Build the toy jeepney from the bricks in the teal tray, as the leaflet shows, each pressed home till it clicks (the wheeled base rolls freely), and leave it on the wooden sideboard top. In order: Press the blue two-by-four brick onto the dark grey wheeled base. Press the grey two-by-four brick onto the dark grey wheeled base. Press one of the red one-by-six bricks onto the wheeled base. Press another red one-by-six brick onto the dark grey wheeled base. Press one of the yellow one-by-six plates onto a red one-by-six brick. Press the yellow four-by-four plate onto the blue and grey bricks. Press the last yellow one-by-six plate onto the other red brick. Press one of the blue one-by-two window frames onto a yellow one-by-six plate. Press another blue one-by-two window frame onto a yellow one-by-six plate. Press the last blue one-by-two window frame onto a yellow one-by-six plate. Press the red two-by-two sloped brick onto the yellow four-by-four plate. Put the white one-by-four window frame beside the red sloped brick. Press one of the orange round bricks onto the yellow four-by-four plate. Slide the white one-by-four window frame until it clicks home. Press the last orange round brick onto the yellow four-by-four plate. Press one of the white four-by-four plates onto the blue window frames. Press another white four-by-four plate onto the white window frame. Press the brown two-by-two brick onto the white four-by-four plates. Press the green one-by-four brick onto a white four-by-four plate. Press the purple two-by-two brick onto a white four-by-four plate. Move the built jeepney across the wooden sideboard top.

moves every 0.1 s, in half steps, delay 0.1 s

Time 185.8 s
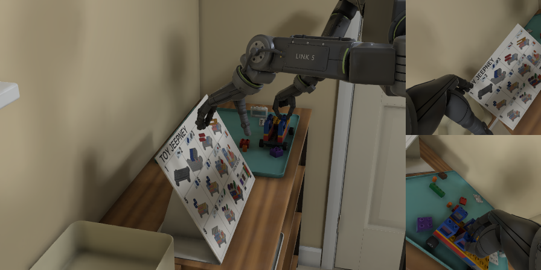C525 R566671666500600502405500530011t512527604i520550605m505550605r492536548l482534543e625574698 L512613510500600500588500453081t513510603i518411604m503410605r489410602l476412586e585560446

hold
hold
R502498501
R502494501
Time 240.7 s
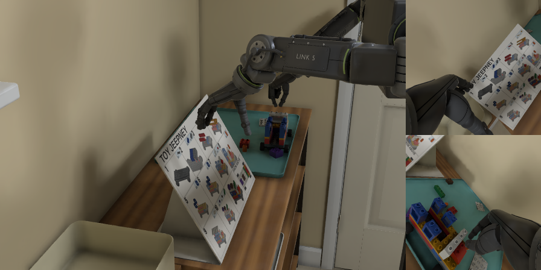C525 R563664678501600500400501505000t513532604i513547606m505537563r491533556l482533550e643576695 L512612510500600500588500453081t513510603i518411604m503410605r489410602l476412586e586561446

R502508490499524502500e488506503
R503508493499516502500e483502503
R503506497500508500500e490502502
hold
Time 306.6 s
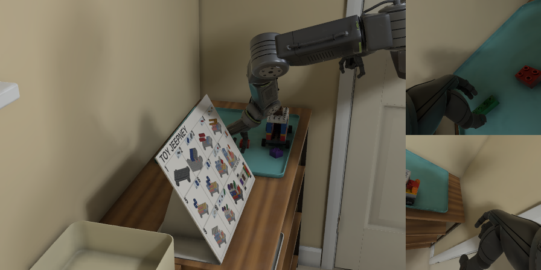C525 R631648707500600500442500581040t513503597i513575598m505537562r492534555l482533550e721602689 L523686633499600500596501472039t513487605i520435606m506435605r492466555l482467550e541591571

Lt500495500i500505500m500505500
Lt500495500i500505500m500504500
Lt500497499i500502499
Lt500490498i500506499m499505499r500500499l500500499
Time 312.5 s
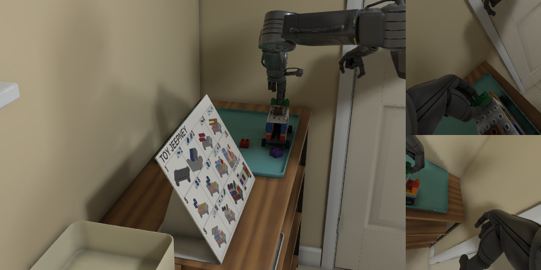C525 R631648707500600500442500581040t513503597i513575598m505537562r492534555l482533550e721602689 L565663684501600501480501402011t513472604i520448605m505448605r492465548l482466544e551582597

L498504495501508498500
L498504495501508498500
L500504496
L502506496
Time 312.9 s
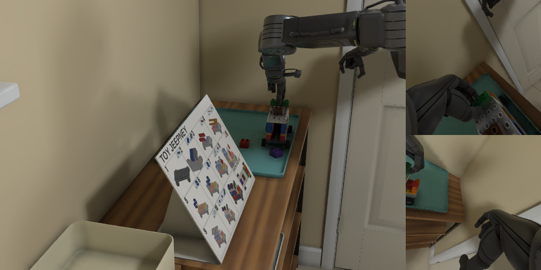C525 R631648707500600500442500581040t513503597i513575598m505537562r492534555l482533550e721602689 L565663684502600501476501403011t513472604i520448605m505448605r492465548l482466544e551585596

L502502496500500500500
hold
L501502498
hold
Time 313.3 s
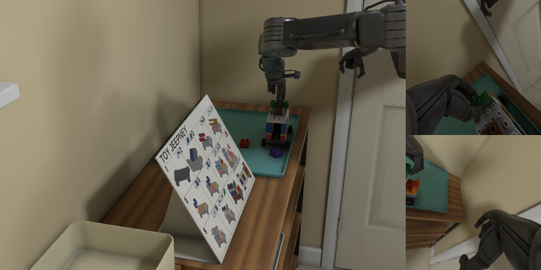C525 R631648707500600500442500581040t513503597i513575598m505537562r492534555l482533550e721602689 L565664684502600501475501403011t513472604i520448605m505448605r492465548l482466544e551586596

L502504496
L500504496
hold
hold
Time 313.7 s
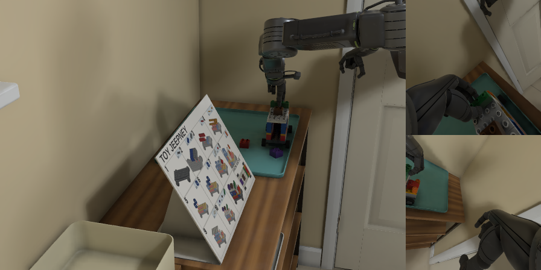C525 R631648707500600500442500581040t513503597i513575598m505537562r492534555l482533550e721602689 L565665684502600501475501403011t513472604i520448605m505448605r492465548l482466544e551586596

hold
hold
Lt501482493i499509497m500508497r500499500l500499500
L502504496t503472487i498514495m500513494
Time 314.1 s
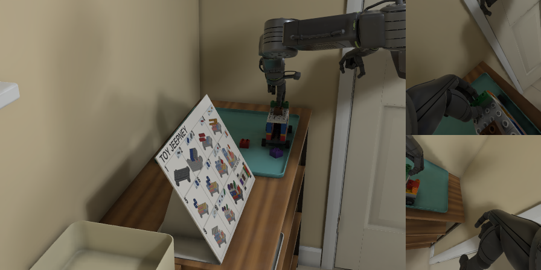C525 R631648707500600500442500581040t513503597i513575598m505537562r492534555l482533550e721602689 L565665684502600501475501403011t513472604i520448605m505448605r492465548l482466544e551587596

L502506496t503470485i498515494m499515493l500499499
L502508496i498516494m499515493r499499499
L500512496
L500514496
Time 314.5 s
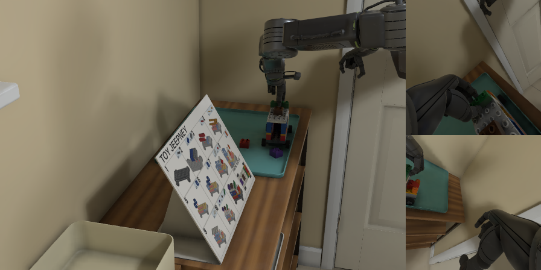C525 R631648707500600500442500581040t513503597i513575598m505537562r492534555l482533550e721602689 L565665684502600501475501403010t513471604i520448605m504449605r492464548l482465543e551587596

L500516496
L502514496
hold
hold
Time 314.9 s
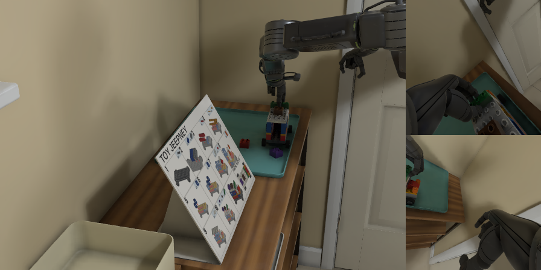C525 R631648707500600500442500581040t513503597i513575598m505537562r492534555l482533550e721602689 L565666684502600501475502403009t514471604i521448605m506449605r491464547l482465543e552588596

L500506496t502477490i497512495m499511495
L500500496t501492498i499504499m500504499
L500498496t500501500i500499500m500499500
L500494496t500501500
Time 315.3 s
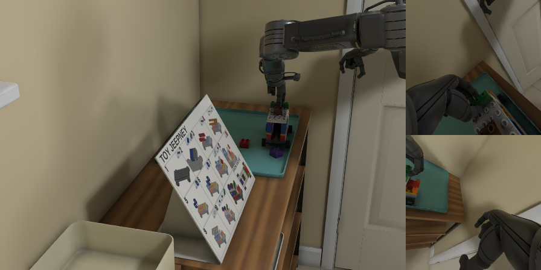C525 R631648707500600500442500581040t513503597i513575598m505537562r492534555l482533550e721602689 L565666684502600501475501403010t514471604i521448605m506449605r491464547l482465543e552588596

L502478492500498500500t500501500i500498500m500498500
L500462487500494500500t500501500i500498500m500498500e487458499
L496458465499482502500t499506500i500494500m500495500r500501501l500500501e477436483
L494466442499468502500t499512500i500489500m500489500r500500503l501502502e468440463
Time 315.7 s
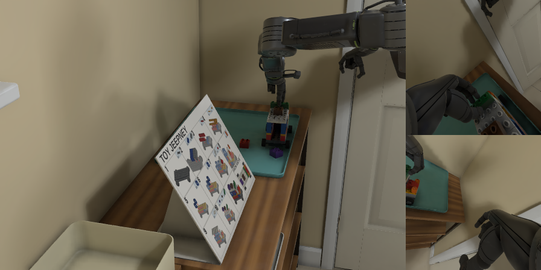C525 R631648707500600500442500581040t513503597i513575598m505537562r492534555l482533550e721602689 L564663683502600501477501403015t514474605i521446605m506446605r491464547l482465543e550584595

L493478424498460499500t499513500i499489500m500489500r500501505l500502504e462468438
L491486419500454500500i499493500r500501503l500501503e463500428
L490492418500452500500t500504500m499497500r501502503
L490496418500452500500r500501503l501500501
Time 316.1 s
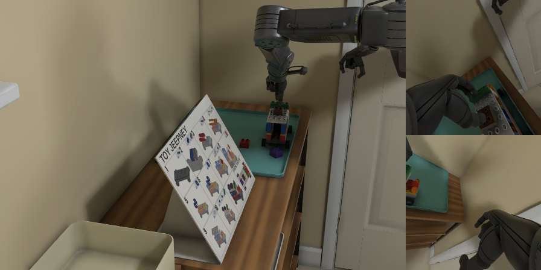C525 R631648707500600500441500581040t513503597i513575598m505537562r492534555l482533550e721602689 L563659672501600500498500400039t513486605i521434605m506435605r491465551l482467546e544577586

L489498420500454500500r500501503l501500501
L489504420499454502500l500500501
L487512419499452502500l500500501
L489520420499452502500r500500501l500500501
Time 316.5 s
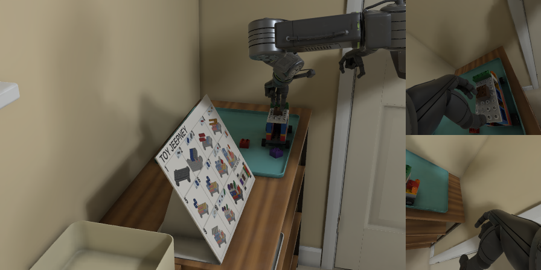C525 R631648707500600500441500581040t513503597i513575598m505537562r492534555l482533550e721602689 L561658658500600501527501404041t513487605i520434605m505434605r492467555l482467548e539582572

L491538425498456499500l500500501e500534456
L493552435498462499500l500500501e505538469
L494558455498474499500l500500501e508536484
L497552474499486502500e509532495
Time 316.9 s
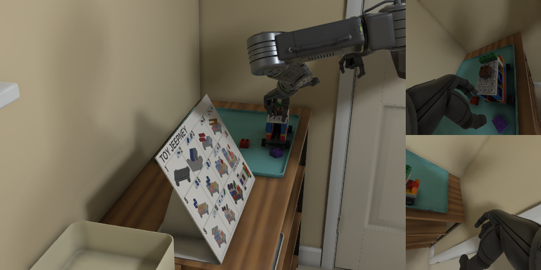C525 R631648707500600500442500581040t513503597i513575598m505537562r492534555l482533550e721602689 L558664645500600500552500415041t513488605i520434605m505434605r492467555l482467549e539589563

L499532488l501500501
hold
L501504498500500500500
hold
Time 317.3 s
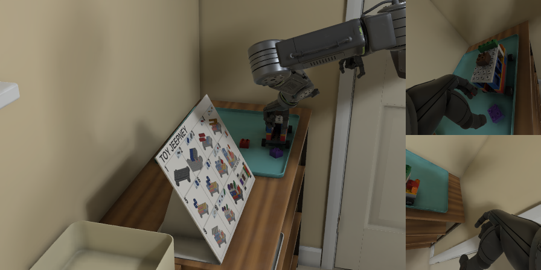C525 R631648707500600500442500581040t513503597i513575598m505537562r492534555l482533550e721602689 L558671642499600500558500418041t513487605i520434605m505434605r492467556l482467550e540593562

L501500498
L501500498
L501514498
L502530496
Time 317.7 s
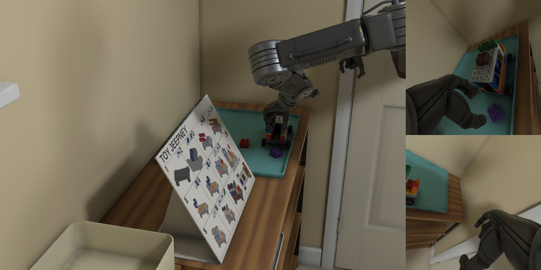C525 R631648707500600500442500581040t513503597i513575598m505537562r492534555l482533550e721602689 L558671642500600500558500418041t513487605i520434605m505434605r492467556l482467550e540593562

L502554496501502498500
L501570498
L501576498e518540517
L501568498
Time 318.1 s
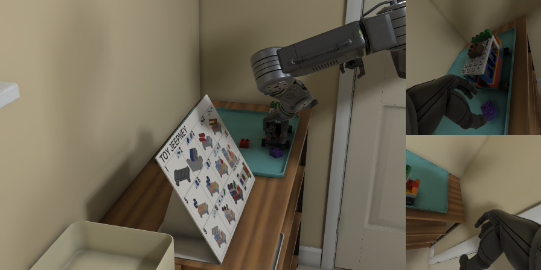C525 R631648707500600500442500581040t513503597i513575598m505537562r492534555l482533550e721602689 L558681642501600500557500418041t513487605i520434605m505434605r492467556l482467550e542598563

L502552496
L502536496
L501520498
hold
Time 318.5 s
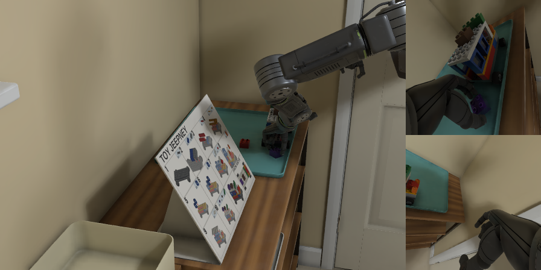C525 R631648707500600500442500581040t513503597i513575598m505537562r492534555l482533550e721602689 L558690642501600500557500418041t513487605i520434605m505434605r492467556l482467550e545603565

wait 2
Lt500497500i500503500m500502500
Lt500495500i500505500m500505500
Lt500495500
Lt500495500i500505500m500505500
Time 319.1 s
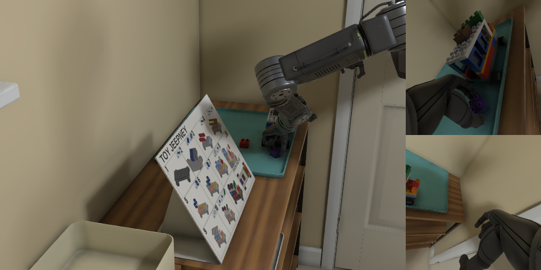C525 R631648707500600500442500581040t513503597i513575598m505537562r492534555l482533550e721602689 L558691642500600500557500418036t513485605i520436605m505436605r492467556l482467550e545604565

Lt500495500i500505500m500505500
Lt500495500i500505500
Lt500497499i499501500m500501500
Lt500492498i499502499m500502499r500499499l500500499
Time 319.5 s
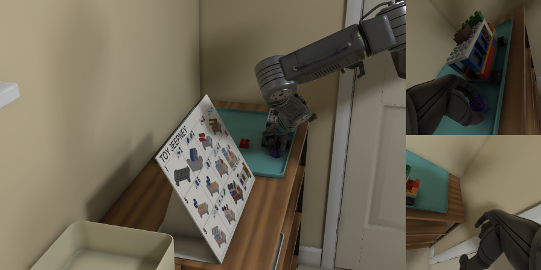C525 R631648707500600500442500581040t513503597i513575598m505537562r492534555l482533550e721602689 L558691642500600500557500418029t513482605i521441606m505441605r492467556l482467550e545604565

Lt501488497i499504499m500504498r500500497l500500498
hold
L501496498i499506499m500506499l501500498
L501480498500498500500r500500498l501500498
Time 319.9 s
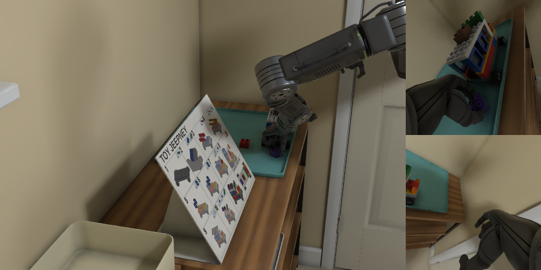C525 R631648707500600500442500581040t513503597i513575598m505537562r492534555l482533550e721602689 L558691642500600500557500418028t513480604i520440605m505440605r492467553l482467548e545604565

L501456498500494500500r500500498
L501424498500490500500e481462493
L502398501500484500500t500490498i500506499m500505498r500500498l500500498e478452494
L500382509500476500500e479446503
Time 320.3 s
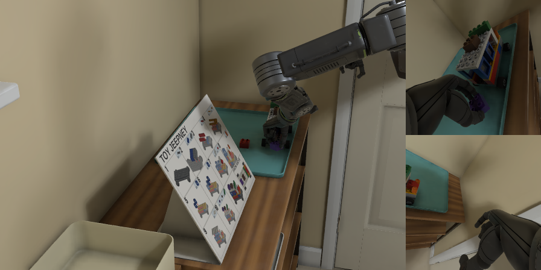C525 R631648707500600500442500581040t513503597i513575598m505537562r492534555l482533550e721602689 L558682642500600500560500420027t513480604i520440605m505441606r492467551l483467546e543601564

L503382517500468500500e485452517
L503404526498462499500r500499498l500499498
L505430533498458499500e504476557
L507460538498454499500e509474575
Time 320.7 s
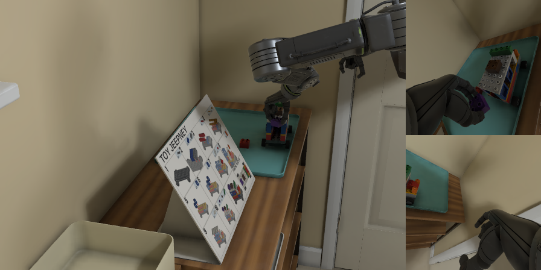C525 R631648707500600500442500581040t513503597i513575598m505537562r492534555l482533550e721602689 L558663645500600500575500434027t513481604i520441605m505441605r492466549l482466544e541593566

L506478540499454502500e515470586
L506492540499454502500r500499499l500499499e522466592
L504496539500456500500e528454597
L504500535500458500500e532452592
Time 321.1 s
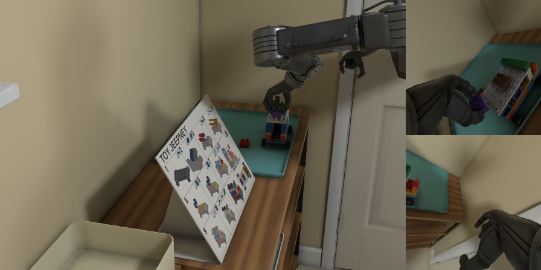C525 R631648707500600500442500581040t513503597i513575598m505537562r492534555l482533550e721602689 L559660653501600500591499458027t513481604i520441605m505441605r492465548l482465543e543588580

L502502529500462500500e535458582
L502510521499472502500t501490498r499499499e531480561
L502516514499482502500e524492540
L500514504e514500522
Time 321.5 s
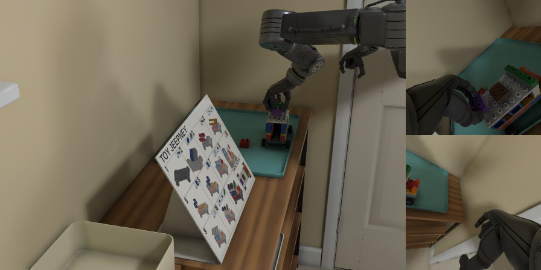C525 R631648707500600500442500581040t513503597i513575598m505537562r492534555l482533550e721602689 L559661658500600500598500478027t513481604i520441605m505441605r492465547l482465542e549581594

L500506500
hold
hold
L500502496504500502500
L499506493e501494503
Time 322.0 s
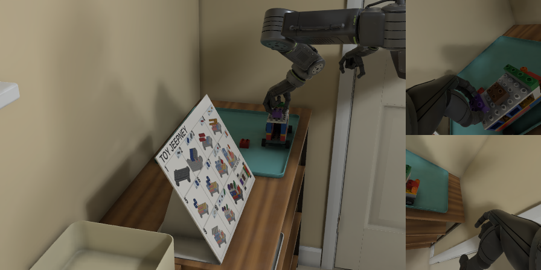C525 R631648707500600500442500581040t513503597i513575598m505537562r492534555l482533550e721602689 L560663659500600500598500480027t513481604i520441605m505441605r491464547l482465542e550581597

L499508493504502502500e502488505
L501508494e506486511
L500506496e504496506
L499504497e503502503
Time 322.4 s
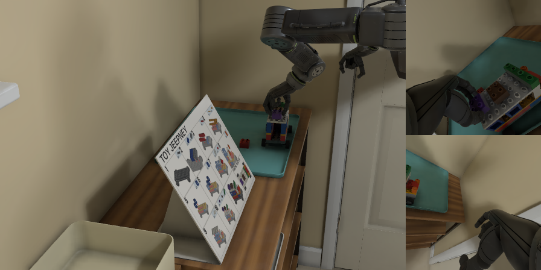C525 R631648707500600500442500581040t513503597i513575598m505537562r492534555l482533550e721602689 L559664658499600502598501479027t513481604i520441605m505441605r491464547l482465542e551579598

L499504497e503504503
L501504498
hold
hold
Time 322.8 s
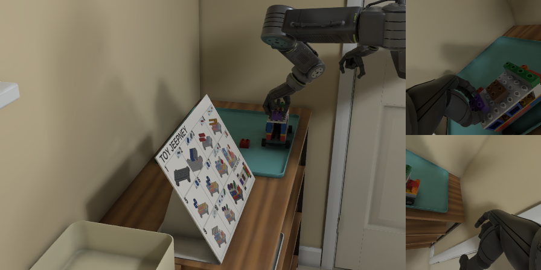C525 R631648707500600500442500581040t513503597i513575598m505537562r492534555l482533550e721602689 L559665658499600502598501479027t513481604i520441605m505441605r491464547l482465542e551579598

hold
L500502496
hold
Lt502482495i499509498m499509497r500500501l500500501
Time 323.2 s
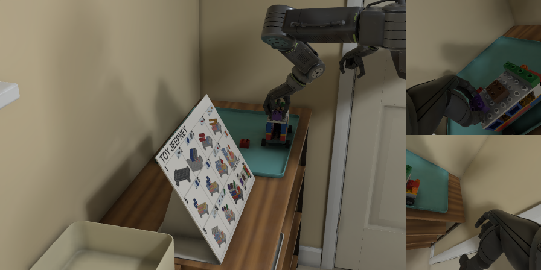C525 R631648707500600500442500581040t513503597i513575598m505537562r492534555l482533550e721602689 L559665658499600502598501479027t513481604i520441605m505441605r491464547l482465542e551579598

L499504497t504471490i498514496m499514495
L501506498t504469488i498516495m499516494
L501508498t504468488i498516495r500499500
L500510496i498516495
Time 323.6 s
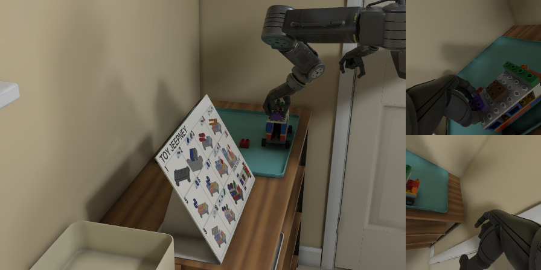C525 R631648707500600500442500581040t513503597i513575598m505537562r492534555l482533550e721602689 L559665658499600502598501479026t513480604i520442605m504442605r491464548l482465543e551579598

L500512496
L500516496r500500499
L500518496
hold
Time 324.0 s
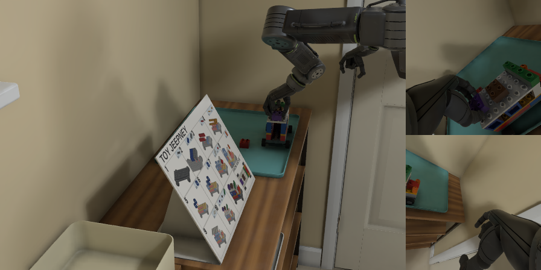C525 R631648707500600500442500581040t513503597i513575598m505537562r492534555l482533550e721602689 L559666658499600502598502479026t513480604i520442605m504442605r491464548l482465543e551580598

hold
hold
hold
L500506496t503475492i499512497m501512496
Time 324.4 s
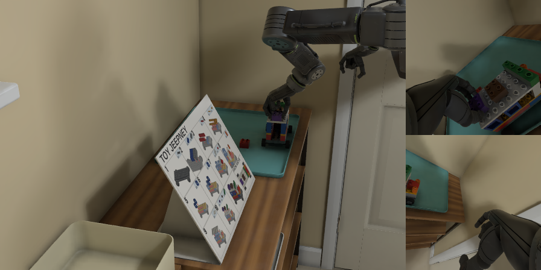C525 R631648707500600500442500581040t513503597i513575598m505537562r492534555l482533550e721602689 L559666658499600502598502479026t512480604i520442605m504442605r491464547l481465543e551580598

L500500496t501491498i500504499m500504499
L500498496t500501500i500499500m499500500
L502494496t500501500m499499500
L502482496t500501500i500498500m500498500
L502470501t500501500i500498500m500498500e501470507
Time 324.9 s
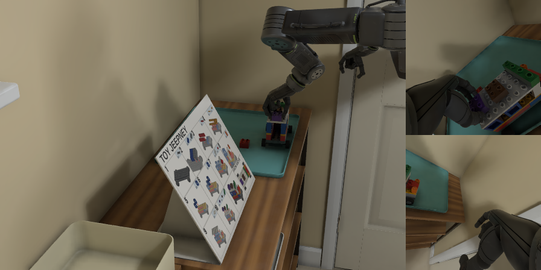C525 R631648707500600500442500581040t513503597i513575598m505537562r492534555l482533550e721602689 L559666658499600502598501479029t512482605i520440605m504440605r491464547l481465543e551580598

L506460525t500506500i500494500m500495500r500501501l500500501e517460530
L511462552498498499500t500511500i500489500m501489500r500500503e532468546
L514474570t500514500i500485500m501485500r500501503l501502503
L515488573t500516500i500483500m501483500r500502504l501503504
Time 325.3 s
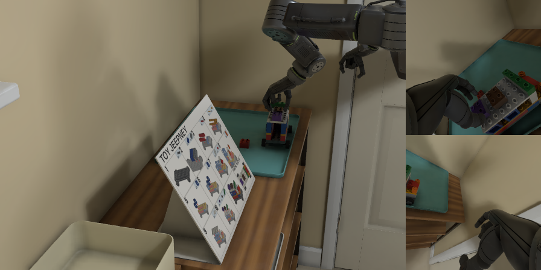C525 R631648707500600500442500581040t513503597i513575598m505537562r492534555l482533550e721602689 L560660662499600501598501480041t512488605i520434605m504434605r491464548l481465544e553574602

L512504556499500497500t500513500i500488500m501487500r500502504l501501504
L508512535m500493500l500500503
L504512515m500498500l500500502
Lr500500502
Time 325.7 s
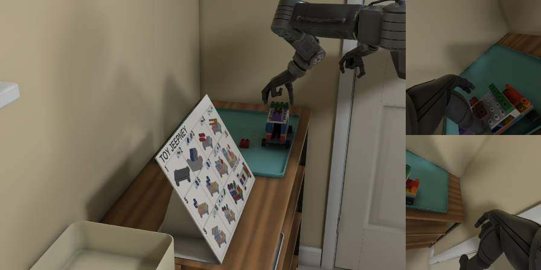C525 R631648707500600500442500581040t513503597i513575598m505537562r492534555l482533550e721602689 L563660673500600500598499480075t512505605i520417605m505417605r492466553l482467548e560577608

Ll500500501
hold
hold
L501512494
L501524494501500503500
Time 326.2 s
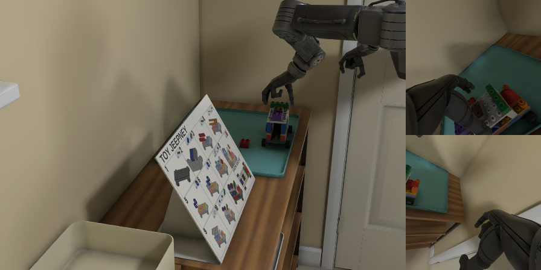C525 R631648707500600500442500581040t513503597i513575598m505537562r492534555l482533550e721602689 L563661674500600500598500480076t512505605i520416605m505417605r492466555l482467550e560578609

L501538494
L500542496
L500540496e515524507
L499530497
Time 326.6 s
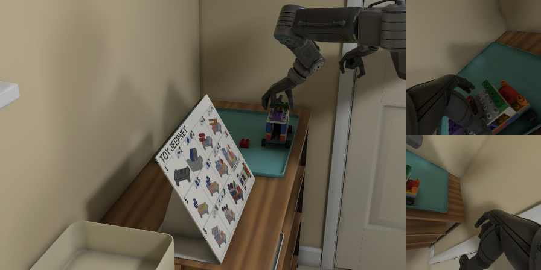C525 R631648707500600500442500581040t513503597i513575598m505537562r492534555l482533550e721602689 L563666674499600500598501480076t512505605i520416605m505417605r492466555l482467550e562582609

hold
L502506496
Lr500500501
hold
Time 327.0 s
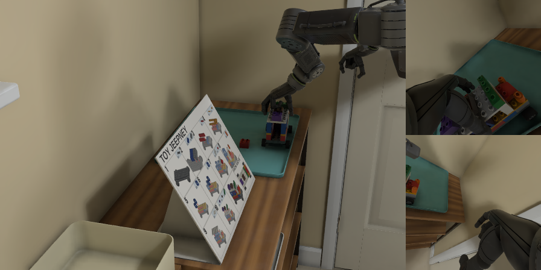C525 R631648707500600500442500581040t513503597i513575598m505537562r492534555l482533550e721602689 L563670674499600500598501480076t512505605i520416605m505417605r492466555l482467550e563584610

hold
hold
L501500498t500496500i500505500m500505500
L501498498
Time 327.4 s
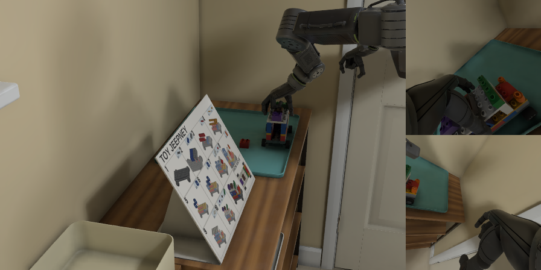C525 R631648707500600500442500581040t513503597i513575598m505537562r492534555l482533550e721602689 L563670674499600500598501480076t512505605i520416605m505417605r492466555l482467550e563584610

Lt500496500i500504500m500505500
Lt500497500i500504500m500505500
L499498497t500497500i500504500m500505500
Lt500497500i500504500m500505500
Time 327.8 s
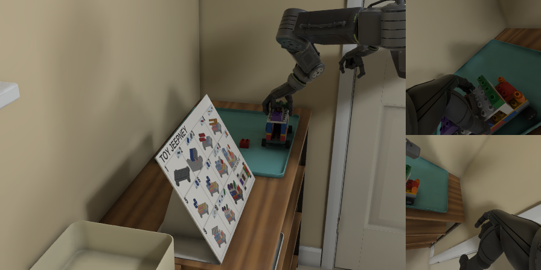C525 R631648707500600500442500581040t513503597i513575598m505537562r492534555l482533550e721602689 L563670674499600500598501480065t512500605i520422605m505423605r492466556l482467550e563584610

Lt500497500i500499500m500499500
Lt500501500i500501500m500501500
Lt500493500i500504500m500504499r500500499l501500499
Lt501485500i499508500m500509499r500500497l501500498
Lt501480499i499510500m500510499
Lm500510499r500500497l501500498
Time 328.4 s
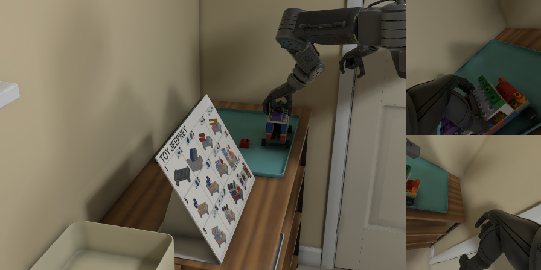C525 R631648707500600500442500581040t513503597i513575598m505537562r492534555l482533550e721602689 L563670674499600500598501480059t513497605i520425605m505425605r492466554l482467549e563584610

Lt501480499i499511500m500511499l500500498
L502494496r500500498
L500480496r500500498l500500498
L499462488r500500498
L493448462
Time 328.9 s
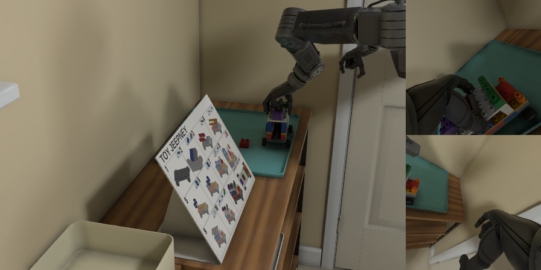C525 R631648707500600500442500581040t513503597i513575598m505537562r492534555l482533550e721602689 L563669674499600500598501480058t513497605i520426605m505426605r492467551l482467546e563583610

L487446428500502500500r500499498l500499498
L481458399e437448436
L479472380e439458428
L477486373498502499500e442466420
